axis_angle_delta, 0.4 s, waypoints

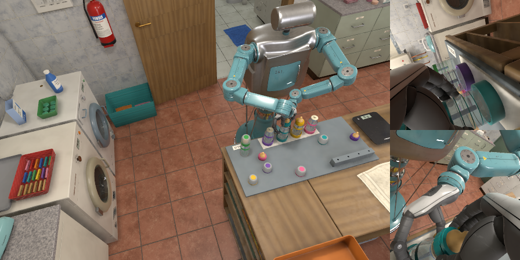R 463 -146 1021, 0 0 -100, -47 88 -1, 39, tips 15 19 124, 21 74 125, 4 73 125. L 460 -145 934, 87 -15 -47, 18 98 0, 45, tips 15 -17 124, 21 -76 125, 4 -77 125. Base. Camera 1231 -758 2063, -64 9 -76, 24 97 -9

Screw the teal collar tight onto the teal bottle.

right position: 0.0 0.1 -2.5; rotation: 0.00 0.01 -1.00 6.3; gripper: 2.5; thumb: 0.1 2.0 -0.5; index: -0.1 -1.5 -0.3; middle: 0.0 -0.7 -0.2
left position: 0.0 0.0 0.0; rotation: -0.51 0.07 0.86 0.5; gripper: 3.0; thumb: 0.2 -2.1 -0.4; index: 0.0 1.5 -0.3; middle: 0.0 0.8 -0.2
base: 0.0 0.0 0.0
